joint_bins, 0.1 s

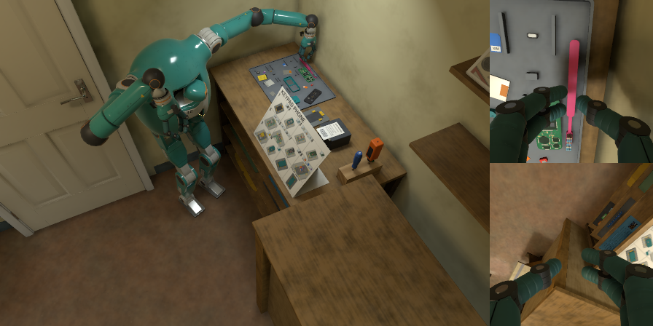R joints 102 79 -41 111 109 -113 -42, 391 -256 1236, 26 2 -97, -23 97 -4, 22, tips 0 -20 145, 12 19 146, -12 19 147. L joints -8 85 14 57 -91 85 31, 236 765 882, 0 -1 -100, 39 92 -1, 9, tips 0 14 145, 12 -13 146, -12 -13 147. Torso joints 475. Base. Camera 1195 -707 2275, -42 40 -82, 73 69 -3

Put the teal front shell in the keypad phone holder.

128 128 128 128 128 128 128 45 128 128 128 128 128 128 128 128 128 128 128 128 128 128 128 128 19 128 128 128 128 128 128 128 128 128 128 128 128 128
